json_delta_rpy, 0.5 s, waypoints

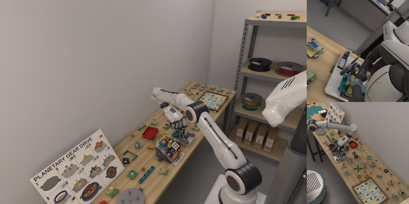R 575 -295 68, -4 0 -100, -99 10 4, 7, tips 25 47 154, 25 86 157, 9 64 89, -15 61 79, -31 60 72. Base. Camera 0 631 1004, 54 -65 -54, -80 -60 -8

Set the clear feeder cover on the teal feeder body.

{"arm": {"position": {"x": 0.3, "y": 0.0, "z": -1.5}, "rotation": {"roll": 0.0, "pitch": -0.1, "yaw": 0.1}, "grip": 0.00, "thumb": {"thumb_x": -0.1, "thumb_y": 5.2, "thumb_z": -1.4}, "index": {"index_x": 1.0, "index_y": -5.9, "index_z": -2.9}, "middle": {"middle_x": 0.0, "middle_y": 0.1, "middle_z": 0.0}, "ring": {"ring_x": -0.4, "ring_y": 0.5, "ring_z": -0.4}, "little": {"little_x": 1.1, "little_y": -0.7, "little_z": 0.8}}, "base": {"forward": 0.0, "left": -0.1, "turn_left": 0.0}}
